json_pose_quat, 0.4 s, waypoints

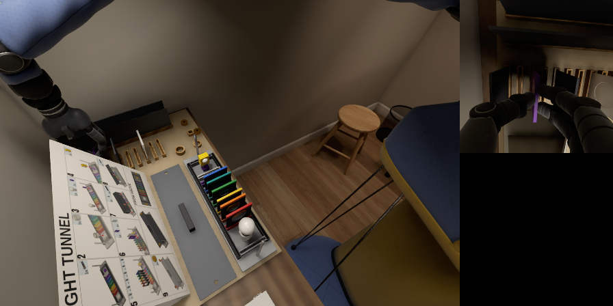R 931 -398 116, -4 -2 -100, -92 -38 4, 0, tips 0 -12 176, 15 11 178, -15 11 178. Base. Camera 549 94 663, -9 -62 -78, -99 13 1
{"arm": {"position": [0.931, -0.398, 0.116], "rotation": [0.018, 0.831, -0.556, -0.011], "gripper": 0.000, "thumb": [0.000, -0.012, 0.176], "index": [0.015, 0.011, 0.178], "middle": [-0.015, 0.011, 0.178]}, "base": [0.000, 0.000, 0.000]}

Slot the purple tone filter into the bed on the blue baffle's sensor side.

{"arm": {"position": [0.916, -0.404, 0.204], "rotation": [0.022, 0.812, -0.582, -0.013], "thumb": [0.000, 0.005, 0.168], "index": [0.015, -0.003, 0.172], "middle": [-0.015, -0.004, 0.171]}}
